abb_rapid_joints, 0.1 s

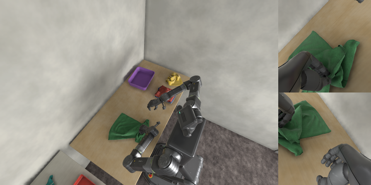R joints 41 81 -71 131 42 -40 36, 333 -261 102, 1 0 -100, 86 51 1, 30, tips 15 24 124, 21 69 125, 4 69 125, -13 70 122, -28 72 109. L joints 45 17 -93 116 7 -92 85, 304 -41 33, 0 0 -100, -98 20 0, 0, tips 16 -38 126, 22 -52 126, 6 -51 127, -13 -47 122, -27 -49 109. Torso joints 346. Base. Camera 76 456 1383, 30 -52 -80, -87 -50 0
T_ROB_R: MoveAbsJ [40.5,80.9,-70.9,131.3,41.7,-39.6,35.6], vmax, fine, tool0;
T_ROB_R: g_MoveTo 30.4;
T_ROB_R: Set_thumb [15.0,24.0,124.4];
T_ROB_R: Set_index [21.0,69.5,125.5];
T_ROB_R: Set_middle [4.1,69.3,125.2];
T_ROB_R: Set_ring [-12.8,70.2,121.9];
T_ROB_R: Set_little [-27.8,72.1,109.3];
T_ROB_L: MoveAbsJ [45.2,16.6,-93.2,115.9,6.8,-91.9,85.0], vmax, fine, tool0;
T_ROB_L: g_MoveTo 0.0;
T_ROB_L: Set_thumb [15.9,-37.9,125.6];
T_ROB_L: Set_index [21.7,-51.9,126.1];
T_ROB_L: Set_middle [5.8,-51.2,127.1];
T_ROB_L: Set_ring [-12.6,-47.1,121.8];
T_ROB_L: Set_little [-27.1,-49.1,109.3];
Set_torso [345.5];
Set_base [0.0,0.0,0.0];

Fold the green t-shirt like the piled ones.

T_ROB_R: g_MoveTo 30.5;
T_ROB_R: Set_thumb [14.9,23.7,124.6];
T_ROB_R: Set_middle [4.1,69.4,125.3];
T_ROB_R: Set_little [-27.3,71.4,108.9];
T_ROB_L: MoveAbsJ [45.7,16.7,-92.5,117.3,7.6,-93.2,84.6], vmax, fine, tool0;
T_ROB_L: Set_thumb [19.4,-74.9,106.8];
T_ROB_L: Set_index [18.8,-30.7,116.1];
T_ROB_L: Set_middle [4.5,-38.9,120.1];
T_ROB_L: Set_ring [-12.6,-47.7,121.8];
T_ROB_L: Set_little [-27.5,-49.3,109.3];
Set_base [0.1,-0.1,0.0];
